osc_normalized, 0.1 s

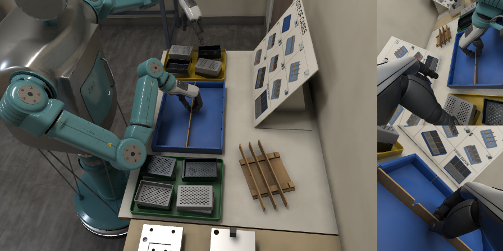R 456 29 26, 9 -2 -100, 100 1 9, 0, tips 15 38 124, 21 53 126, 4 53 125. L 450 243 191, 0 0 -100, -64 76 0, 72, tips 15 12 123, 16 -105 124, 6 -44 74. Base. Camera 593 -716 826, -13 63 -76, 99 11 -8

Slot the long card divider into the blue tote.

[0.000, 0.000, 0.000, 0.000, 0.000, 0.000, 0.93, -0.001, -0.010, 0.003, 0.001, 0.011, 0.002, 0.000, 0.000, 0.000, 0.000, 0.000, 0.000, 0.000, 0.000, 0.000, -0.50, 0.000, 0.000, 0.000, 0.000, 0.000, 0.000, 0.000, 0.000, 0.000, 0.000, 0.000, 0.000]
